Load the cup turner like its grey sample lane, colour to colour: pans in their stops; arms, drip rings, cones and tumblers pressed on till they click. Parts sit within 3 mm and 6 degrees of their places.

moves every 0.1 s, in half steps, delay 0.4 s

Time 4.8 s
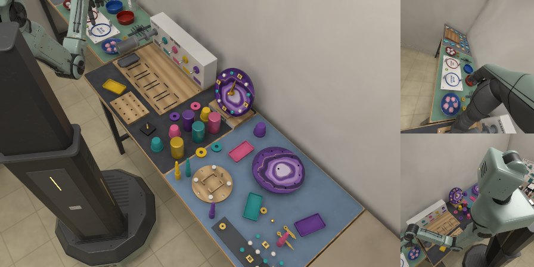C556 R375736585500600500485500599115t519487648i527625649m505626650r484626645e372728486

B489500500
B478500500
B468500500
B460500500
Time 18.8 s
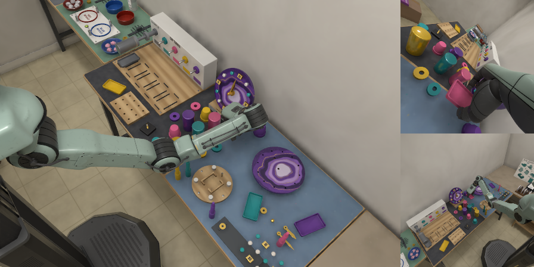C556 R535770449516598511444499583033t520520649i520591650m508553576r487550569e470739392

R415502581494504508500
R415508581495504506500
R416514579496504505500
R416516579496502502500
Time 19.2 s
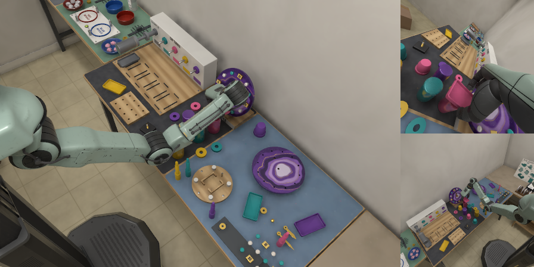C556 R516766467509599505449500586034t520520649i520591650m508553576r487551567e462742402

R416518579
R414520578498500499500
R415522577500498497500
R414524578504496495500
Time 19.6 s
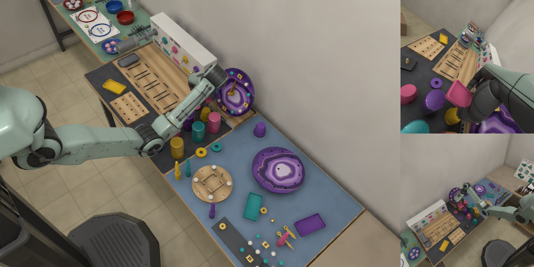C556 R500768483505600501452502588034t520520649i520591650m508553576r487551567e455744409

R414524575505496494500
R414524575506494492500
R414524575506492492500
R412524574509490492500
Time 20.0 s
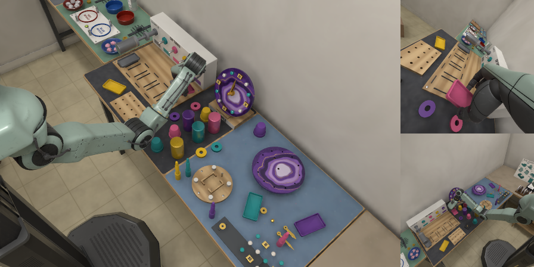C556 R478773503506600498451505587034t520520649i520591650m508553576r487551567e441746419

R413524573512490491500
R413528570513490490500
R417530565513490490500
R432534551513490492500
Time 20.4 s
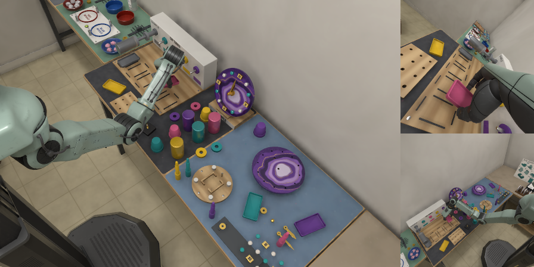C556 R459779520512599502447505585034t520520649i520591650m508553576r487551567e431747426

R454538535512492494500
R477538518
R494532505503498500500
R502518501
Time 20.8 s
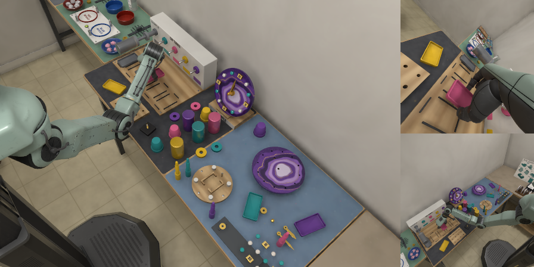C556 R443784534518598510442503581034t520520649i520591650m508553576r487551567e423747429

hold
hold
hold
R501500498
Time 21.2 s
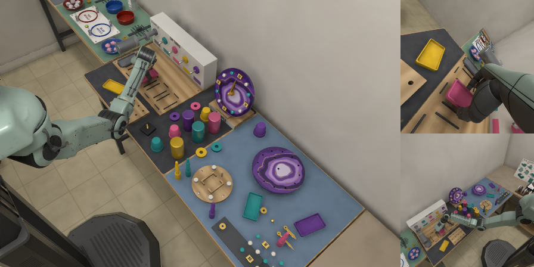C556 R436793539520597515439501579034t520520649i520591650m508553576r487551567e419749429

hold
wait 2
R496508499503500500500
R492516497503502500500
R495518496501502498500
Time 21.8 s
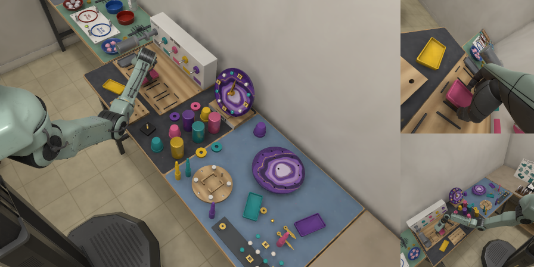C556 R436793539520597516439500579034t520520649i520591650m508553576r487551567e419749429

R498516499
R500514500
R500510500
hold
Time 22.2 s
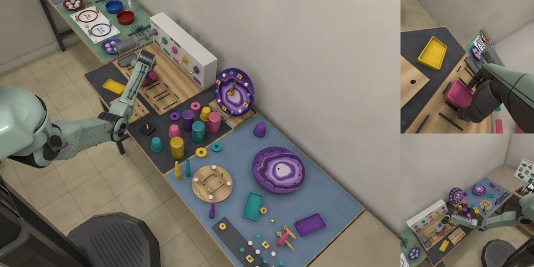C556 R435796539521596517440499580034t520520649i520591650m508553576r487551567e418750427

hold
hold
hold
hold
